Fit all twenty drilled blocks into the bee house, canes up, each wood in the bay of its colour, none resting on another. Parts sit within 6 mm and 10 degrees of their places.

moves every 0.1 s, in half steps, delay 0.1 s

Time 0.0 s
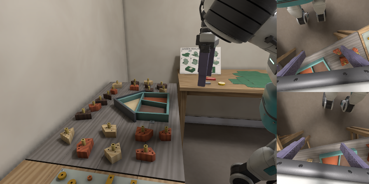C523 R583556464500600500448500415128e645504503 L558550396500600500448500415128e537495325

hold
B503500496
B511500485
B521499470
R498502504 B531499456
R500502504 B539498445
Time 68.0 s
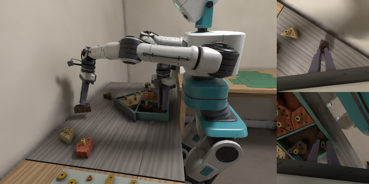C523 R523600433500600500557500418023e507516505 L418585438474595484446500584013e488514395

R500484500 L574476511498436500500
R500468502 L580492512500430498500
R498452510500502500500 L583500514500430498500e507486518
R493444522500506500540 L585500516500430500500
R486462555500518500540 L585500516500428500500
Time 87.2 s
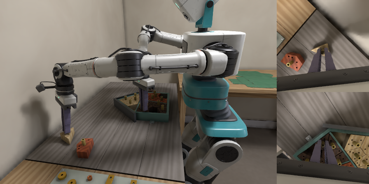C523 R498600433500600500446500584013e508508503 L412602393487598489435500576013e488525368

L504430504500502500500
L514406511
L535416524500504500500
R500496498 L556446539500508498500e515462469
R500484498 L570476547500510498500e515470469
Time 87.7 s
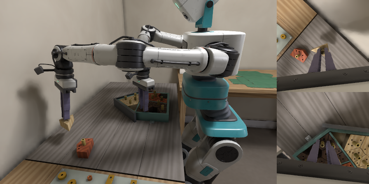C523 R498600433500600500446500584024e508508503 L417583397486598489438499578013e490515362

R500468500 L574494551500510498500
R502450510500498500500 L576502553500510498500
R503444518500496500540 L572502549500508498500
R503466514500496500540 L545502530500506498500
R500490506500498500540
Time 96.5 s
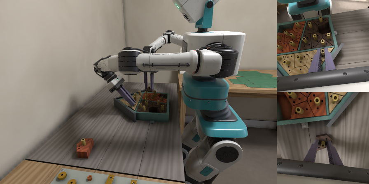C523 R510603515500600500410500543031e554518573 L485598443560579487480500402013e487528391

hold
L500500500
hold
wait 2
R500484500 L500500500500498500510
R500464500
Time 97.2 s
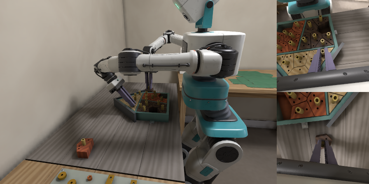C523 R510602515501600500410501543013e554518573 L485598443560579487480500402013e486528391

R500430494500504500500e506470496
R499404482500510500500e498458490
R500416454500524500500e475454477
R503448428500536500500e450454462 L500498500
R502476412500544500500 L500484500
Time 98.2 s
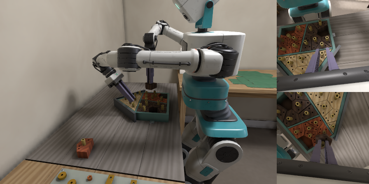C523 R511582482500600501450500586013e530497549 L483587440557581487478500402023e486521385

R502500402498550500500e452474414 L436502405505512524540
R500500404500550502500 L430504399507514526539e512474418
R502498404500550502500 L429502397509516526500e518476415
R502498404498552502500 L431504395509516526500e522484415
R502500404498552500500 L431504397509516526500e526488419
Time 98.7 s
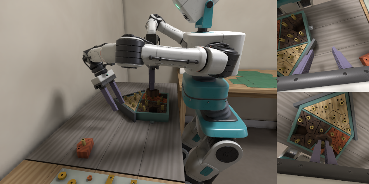C523 R511582456500600501495499600013e519490523 L465588413535593488466501406072e490515362

R502502406498548500500 L429502397509514526500
R502506418498542500500 L429504397511514527500
R501512434498536500500 L430508399511516525500
R500526462500522502500 L434514405511516525500
R499536486500508502500 L440518413511512523500e532512445
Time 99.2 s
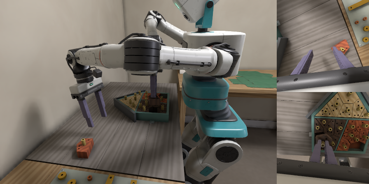C523 R512584434500600500534500594013e516490503 L446589385511599495452500412072e499517342

R500530496 L457516438507508516500
R500518500 L475510467504506510500
R500508502 L491504488
hold
hold
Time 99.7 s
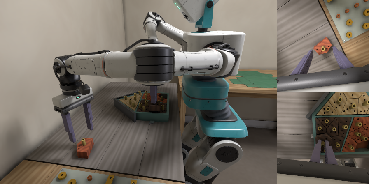C523 R512590433500600500535500594013e515491501 L437592373500600500447500415072e503518336

R500500500
L500502502
R500502500 L500512500
R500504500 L500524500
R500510500500500498500 L500536498
R500514500 L500542498502500500460
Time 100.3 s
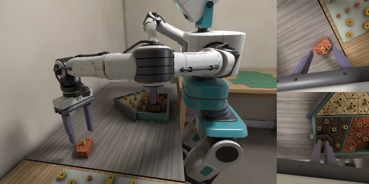C523 R512590433500600500535500594013e515492501 L437596373500600499447499415072e502520337

R500518500 L498536500502500500460
R500522500 L498524500500500500460
R500528500 L500512500500500500460
R500530500 L502504500500500500464
R500524500
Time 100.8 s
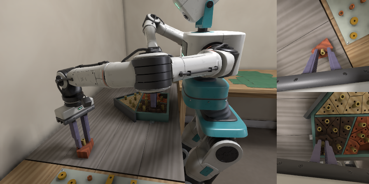C523 R511597433501600500535500594013e513495499 L437603373500600500447500415032e502523337

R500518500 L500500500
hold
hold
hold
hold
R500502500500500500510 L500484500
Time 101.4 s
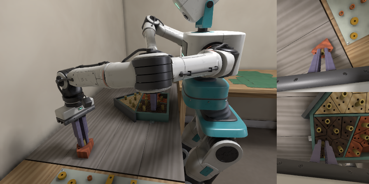C523 R512600433500600500535500594013e513496499 L437603373500600500447500415013e502523337

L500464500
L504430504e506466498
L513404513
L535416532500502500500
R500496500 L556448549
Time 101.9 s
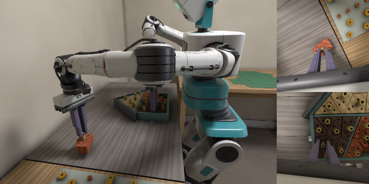C523 R512600433501600500535500594023e513496499 L439586375499600500447500415009e504515335

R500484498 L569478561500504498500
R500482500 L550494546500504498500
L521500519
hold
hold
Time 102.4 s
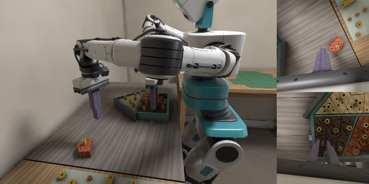C523 R512597433500600500535500594023e513495499 L451582386500600500445500417000e506514334

R500484500 L490508492500494500540
R500464502 L477518479500488500540
R500432510 L456536458500478500540
R497410526500500500540 L440548443500470500540
R495426562500500500540 L450542452500474500540
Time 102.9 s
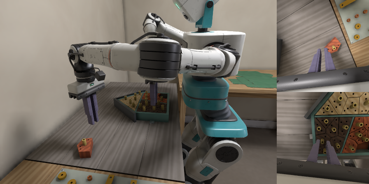C523 R511587435500600500535500594023e517489506 L444587379500600500456500410034e504518335

R496458600500500500540 L467526471500484500531
R494482626500500498540 L484510489500492502500
R492494634502500498540 L496502498
R492502636502500500524
R492502638
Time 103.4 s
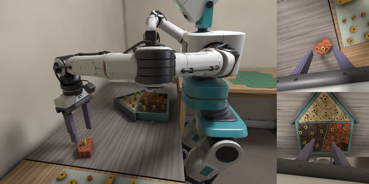C523 R510578464500600499535500594063e527488538 L438592373500600500466500406072e503519336

R492502640e575526613
R492502640e583530604
R492500638e588540592
R492502638e591546580
R492502640e591550568
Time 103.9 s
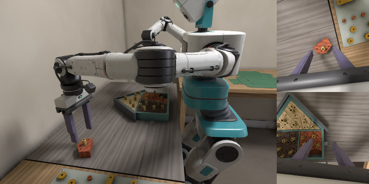C523 R508578502500600499535501594072e551499566 L438592373500600500466500406072e503519335

R492500638e588550556
R492500634e574548539
R491502622e563542529
R494502588
R496500552
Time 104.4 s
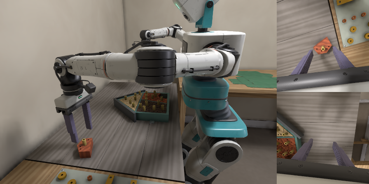C523 R506578536500600499535501594072e571511577 L438592373500600500466500406072e503519335

R497500522
hold
R500502502
hold
hold
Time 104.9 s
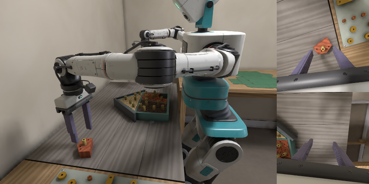C523 R506578540500600500535500594072e571512577 L438592373500600500466500406072e503519336

hold
L498510500
L498522498
L500536498
L500542498500500500460e494512504
L500536500500500500460e496506504
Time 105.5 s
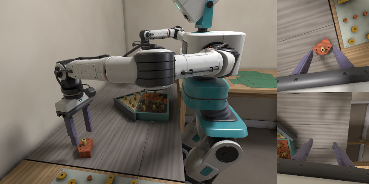C523 R506578540500600500535500594072e571512577 L438598373500600500466500406072e503522336

R500500500 L500526500500500500460
L500512500
L500504500500500500460
L500500500500500500462
hold
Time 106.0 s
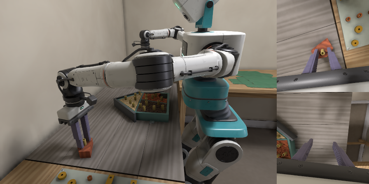C523 R506578540500600500535500594072e571512577 L438603373500600500466500406032e502523336

hold
hold
hold
hold
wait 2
L500484500
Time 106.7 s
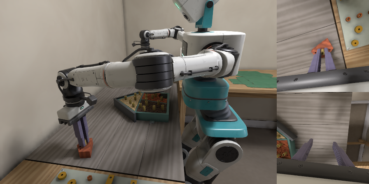C523 R506578540500600500535500594072e571512577 L438603373500600500466500406013e502523336

L502464502
L506428508
L515404519500502500500
L540416546500504500500
L565448573500508498500e508470498
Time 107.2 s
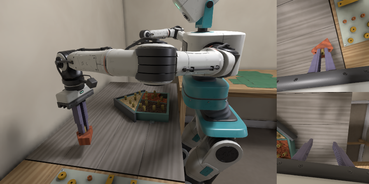C523 R506578540500600500535500594072e571512577 L442585378500600500465500407013e504516335

L578476588500508498500e502476504
L584494596500508498500e496486510
L586500598500510498500e489490518
L588502598500510498500e483488527
L588500600502510500500e478486535
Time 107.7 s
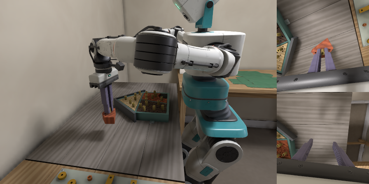C523 R506578540500600500535500594072e571512577 L465582403500600499457499410013e502511339

L586500600502510500500e474484545
L586500598502510498500e469484561
L586500598500510498500e469480569
L586500598502508498500
L588500600502508498500
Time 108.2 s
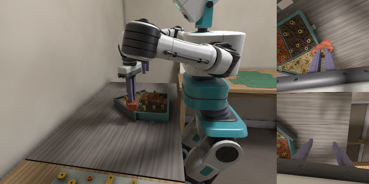C523 R506578540500600500535500594072e571512577 L488581430499600500449499414013e495506356

L588500598500510498500
L586500598502510500500e483482607
L586500598502510500500e491482610
L586500598502510498500e501486616
L584500598502510498500
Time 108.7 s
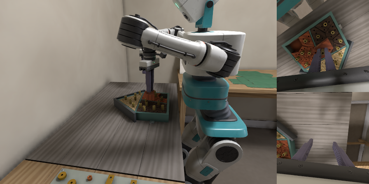C523 R506578540500600500535500594072e571512577 L513582457500600499441499419013e491502386

L582500596502508500500
L574504585502508500500
L559512569502506498500
L534526540502504498500
L511536515
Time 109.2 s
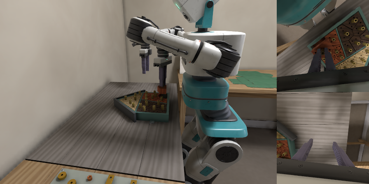C523 R506578540500600500535500594072e571512577 L530585477500600500436500423013e496503411

L502532504
L500520502
hold
hold
hold
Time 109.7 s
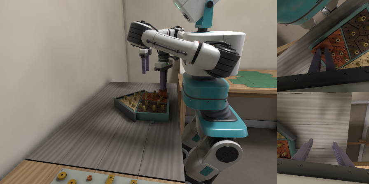C523 R506578540500600500535500594072e571512577 L531590477500600500436500423013e496506412

L500502500
L500504502
L500508502e504494504
L500512500e502498504
L500518500
L500524500
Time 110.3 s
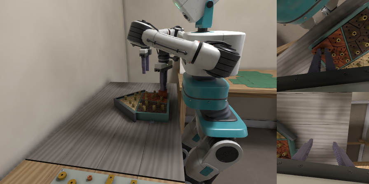C523 R506578540500600500535500594072e571512577 L530592477500600500436500423013e496506413

L500528500
L500528500
L500524500
L500518500
L500510500
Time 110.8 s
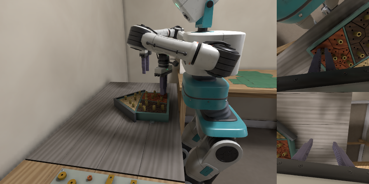C523 R506578540500600500535500594072e571512577 L530599477500600500436500423013e495510415

hold
hold
L500502500500500500510
hold
hold
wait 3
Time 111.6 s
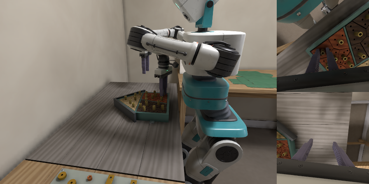C523 R506578540500600500535500594072e571512577 L530600477500600500436500423023e495510415

hold
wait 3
L500470500
L500420500
L500386500500500502540e511442478
L500376500500500500540e515440479
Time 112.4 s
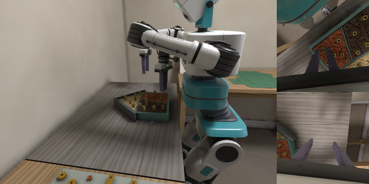C523 R506578540500600500535500594072e571512577 L530585478500600501436500423023e496503412

L500402498498500500540
L500454498498500500539
hold
hold
hold
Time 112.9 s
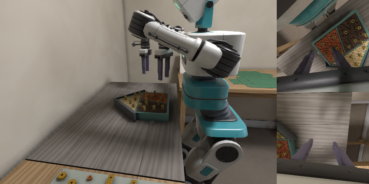C523 R506578540500600500535500594072e571512577 L530572477500600500436500423072e498497410

hold
hold
hold
hold
hold
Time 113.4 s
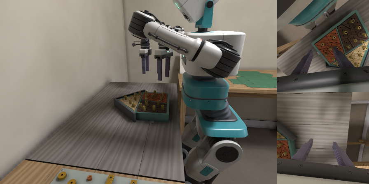C523 R506578540500600500535500594072e571512577 L530572477500600500436500423072e498497410

hold
hold
hold
hold
hold
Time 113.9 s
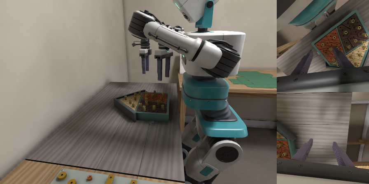C523 R506578540500600500535500594072e571512577 L530572477500600500436500423072e498497410

done
